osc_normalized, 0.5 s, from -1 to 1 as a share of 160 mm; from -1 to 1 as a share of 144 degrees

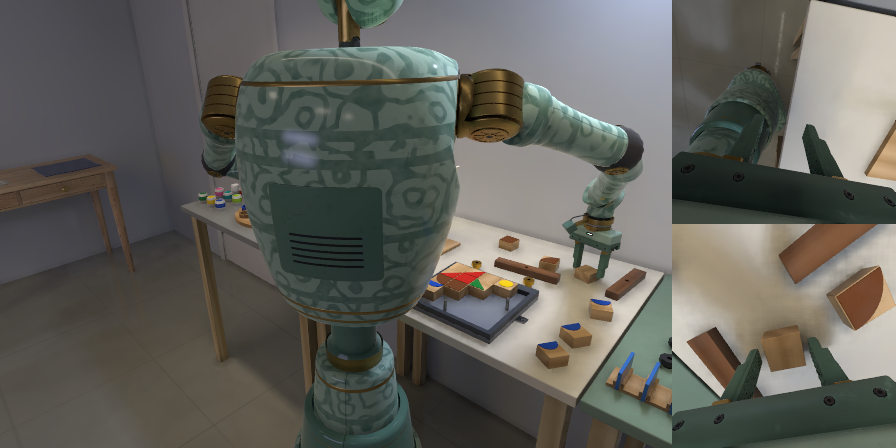R 419 -556 32, -1 0 -100, 75 66 -1, 58. L 273 125 86, 1 1 -100, 81 -58 1, 49. Base. Camera -774 -186 628, 89 25 -38, 25 -97 -4

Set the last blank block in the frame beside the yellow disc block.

[0.002, 0.001, -0.039, 0.001, 0.000, -0.003, 0.35, 0.000, 0.000, 0.000, 0.000, 0.000, 0.000, 0.10, 0.000, 0.000, 0.000]
